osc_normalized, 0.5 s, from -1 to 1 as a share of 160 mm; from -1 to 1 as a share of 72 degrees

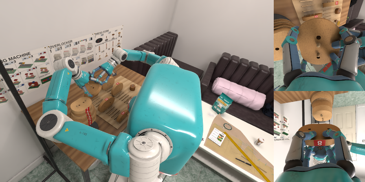R 417 -134 376, 38 73 -57, -43 68 59, 28, tips 0 -20 123, 21 0 123, 0 22 123, -22 0 123. L 430 -103 357, -27 -51 -81, 36 -84 41, 115, tips 0 66 124, 66 0 124, 0 -63 124, -60 0 124. Base. Camera 58 477 917, 13 -75 -65, -95 -28 13

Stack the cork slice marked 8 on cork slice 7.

[-0.077, -0.186, 0.070, -0.009, 0.021, -0.028, 0.18, 0.000, -0.089, 0.000, 0.084, 0.000, 0.003, 0.000, 0.091, 0.004, -0.087, 0.000, 0.005, 0.000, 0.000, 0.000, 0.000, 0.000, 0.000, -0.60, 0.000, 0.000, 0.000, 0.000, 0.000, 0.000, 0.000, 0.000, 0.000, 0.000, 0.000, 0.000, 0.000, 0.000, 0.000]
